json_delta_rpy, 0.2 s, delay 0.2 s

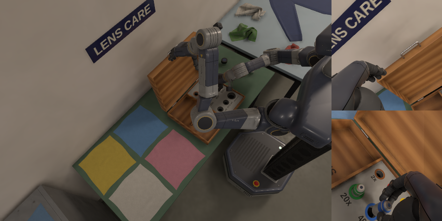R 461 58 92, -1 0 -100, 94 34 -1, 17, tips 15 30 124, 24 62 125, 6 62 125, -10 43 56, -22 42 51. L 519 244 486, 0 0 -100, -100 0 0, 96, tips 15 12 123, 21 -106 124, 4 -106 125, -13 -107 122, -28 -104 102. Base. Camera 104 732 1224, 39 -29 -87, -75 -66 -11

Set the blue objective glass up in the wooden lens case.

{"right": {"position": {"x": 0.4, "y": -0.1, "z": -3.4}, "grip": 0.02}}
